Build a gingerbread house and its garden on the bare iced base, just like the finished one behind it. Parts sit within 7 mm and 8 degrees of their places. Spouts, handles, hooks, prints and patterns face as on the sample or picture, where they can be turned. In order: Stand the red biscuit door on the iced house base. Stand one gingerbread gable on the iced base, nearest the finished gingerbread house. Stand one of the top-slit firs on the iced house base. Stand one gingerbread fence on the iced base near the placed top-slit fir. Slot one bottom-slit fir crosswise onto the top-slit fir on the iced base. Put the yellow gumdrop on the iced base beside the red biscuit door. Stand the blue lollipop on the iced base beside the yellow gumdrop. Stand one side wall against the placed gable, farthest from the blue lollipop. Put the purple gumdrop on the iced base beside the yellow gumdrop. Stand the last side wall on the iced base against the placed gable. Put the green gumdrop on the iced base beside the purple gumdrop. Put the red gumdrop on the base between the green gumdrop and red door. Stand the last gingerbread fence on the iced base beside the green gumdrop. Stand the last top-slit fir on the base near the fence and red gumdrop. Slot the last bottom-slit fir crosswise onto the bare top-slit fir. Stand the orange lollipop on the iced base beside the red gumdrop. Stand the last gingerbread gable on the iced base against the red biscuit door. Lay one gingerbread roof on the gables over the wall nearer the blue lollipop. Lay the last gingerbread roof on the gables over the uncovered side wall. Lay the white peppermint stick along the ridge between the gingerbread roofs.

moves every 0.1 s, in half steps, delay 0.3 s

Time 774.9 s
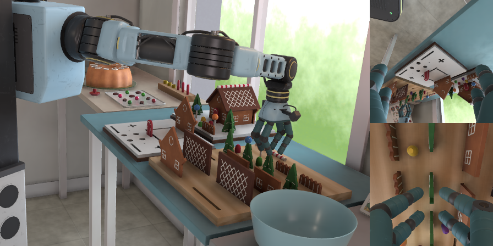C517 R564608551500600500411500454019t519482631i519518631m481518631r481482631e515540494 L403577659551585486530498595112t519566631i519434631m481434631r481566631e305535636

hold
R496498502
hold
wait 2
R498520498
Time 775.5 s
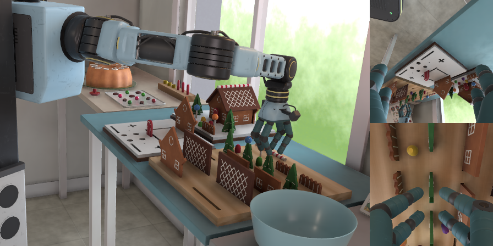C517 R564608551500600500411500454019t519482631i519518631m481518631r481482631e515540494 L403577659551585486530498595112t519566631i519434631m481434631r481566631e305535636

R498546498502498500500
R498574498
R498586498
R498576498
R498556496
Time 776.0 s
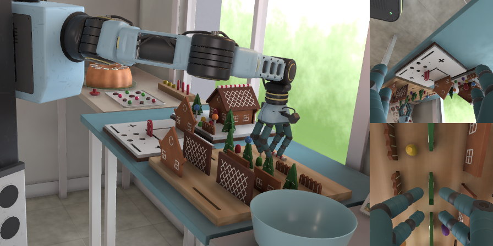C517 R564611551500600500411500454019t519482631i519518631m481518631r481482631e515540494 L403577659551585486530498595112t519566631i519434631m481434631r481566631e305535636

R498528498500500498500
hold
hold
hold
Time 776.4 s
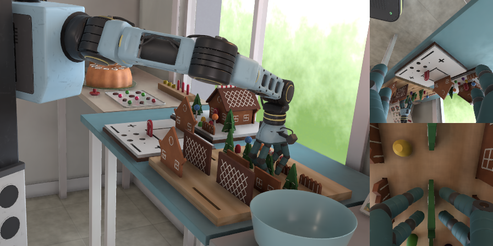C517 R564624551499600500411500454019t519482631i519518631m481518631r481482631e516543497 L403577659551585486530498595112t519566631i519434631m481434631r481566631e305535636

Rt500505500i500495500m500496500r500504500
hold
hold
Rt500505500i500495500m500496500r500504500
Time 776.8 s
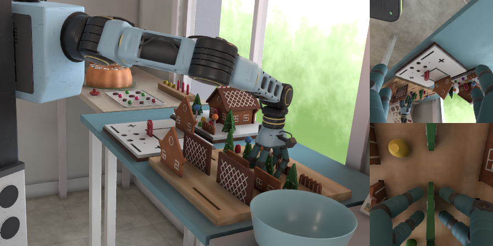C517 R564626551500600500411500454019t519482631i519518631m481518631r481482631e516543497 L403577659551585486530498595112t519566631i519434631m481434631r481566631e305535636

Rt500505500i500495500r500504500
Rm500496500
Rt500505500i500495500m500496500r500504500
Rt500499500i500501500r500504501
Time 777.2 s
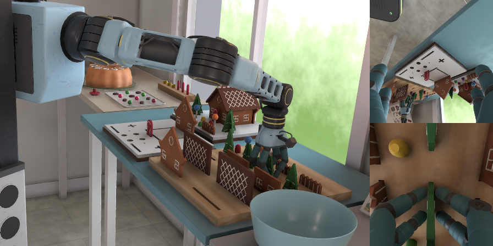C517 R564626551500600500411500454008t519488631i519512631m481513631r481487631e516543497 L403577659551585486530498595112t519566631i519434631m481434631r481566631e305535636

Rt500499500m500496501
Rt500504498i500494498m500497499r500503499
Rt500508497i500489496m500492497r500507496
Rt500511495i500485493m500488493r500512493
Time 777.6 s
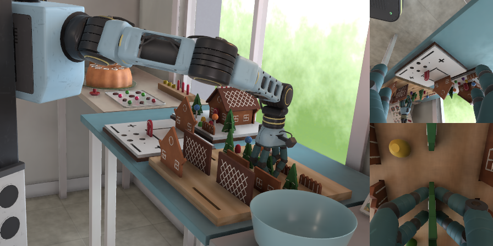C517 R564626551500600500411500454005t519490632i519511632m481511631r481490631e516543497 L403577659551585486530498595112t519566631i519434631m481434631r481566631e305535636

R498498498t500509496i500486494m500488494
R498484500
R498464500r500511495
R494436504
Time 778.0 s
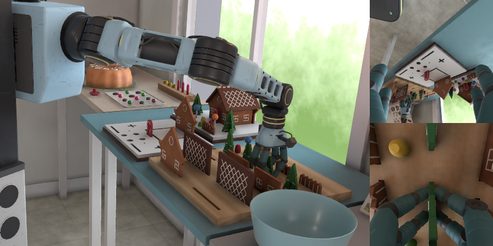C517 R564626551500600500411500454002t519492631i519510631m481509631r481491631e516543497 L403577659551585486530498595112t519566631i519434631m481434631r481566631e305535636

R487414509
R466406531
R446410552
R423436576
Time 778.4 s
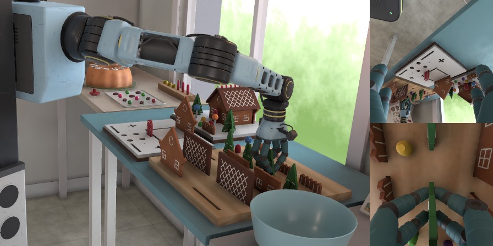C517 R564619551500600500411500454002t519492631i519510631m481509630r481491630e516542496 L403577659551585486530498595112t519566631i519434631m481434631r481566631e305535636

R410464589
R401486595
R399494598
R399498598
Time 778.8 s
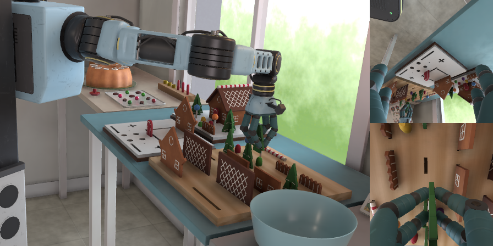C517 R555605560501600500411501454002t519492631i519510631m481509630r481491630e515540495 L403577659551585486530498595112t519566631i519434631m481434631r481566631e305535636

R399500598
R401500597e519520573
R401500595e518516583
R401498595e515514589
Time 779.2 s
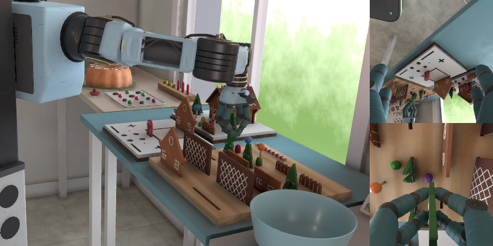C517 R538604577501600500411501454002t519492631i519510631m481509630r481491630e518543502 L403577659551585486530498595112t519566631i519434631m481434631r481566631e305535636

R401498595i500486493m500489495r500510496e509520596
R401498595
R401500595
R401500595
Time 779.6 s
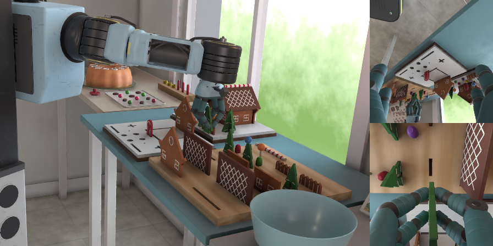C517 R521605594501600500411500454002t519492631i519510631m481509630r481491630e521546516 L403577659551585486530498595112t519566631i519434631m481434631r481566631e305535636

R401498595
R401498595
R401498595
R401498595
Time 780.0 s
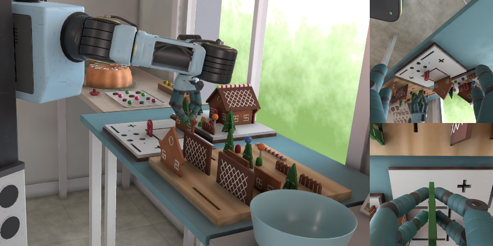C517 R504605611500600499411500454002t519492631i519510631m481509630r481491630e521550534 L403577659551585486530498595112t519566631i519434631m481434631r481566631e305535636

R401498595
R401500593
R403502593
R405508593
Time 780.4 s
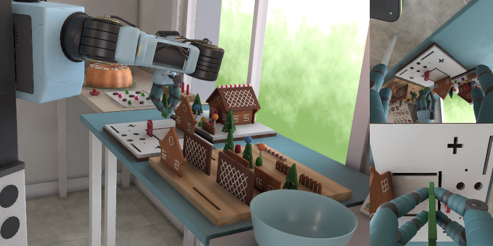C517 R487604628500600499411500454002t519492631i519510631m481509630r481491630e515552554 L403577659551585486530498595112t519566631i519434631m481434631r481566631e305535636

R408520591
R419548578
R438574561
R462582535
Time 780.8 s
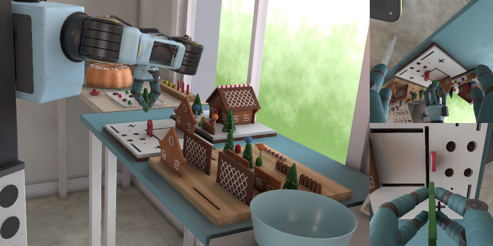C517 R470605645500600499411500454002t519492631i519510631m481509630r481491630e502552572 L403577659551585486530498595112t519566631i519434631m481434631r481566631e304535636

R485570515
R498546502
hold
R502506496502502500500
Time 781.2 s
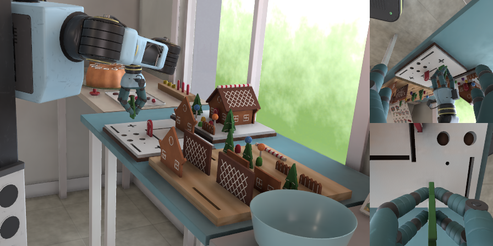C517 R459617655500600499411500454002t519492631i519510631m481509630r481491630e487555583 L403577659551585486530498595112t519566631i519434631m481434631r481566631e305535636

hold
hold
hold
hold
